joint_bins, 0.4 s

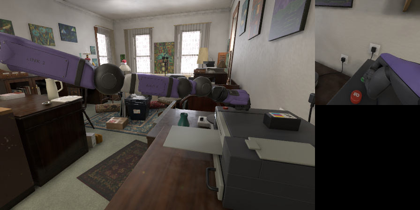R joints 57 63 26 3 -22 31, 497 -731 170, 54 -31 -78, 5 -91 40, 0, tips 22 45 80, 18 49 119, 6 36 87, -9 31 78, -20 32 71. Torso joints 268. Base. Camera -219 -594 370, 91 31 -28, 32 -95 -1

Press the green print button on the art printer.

128 127 142 128 116 127 0 128 128 128 128 128 128 128 128 128 128 128 128 128 128 128 128 128 128 128
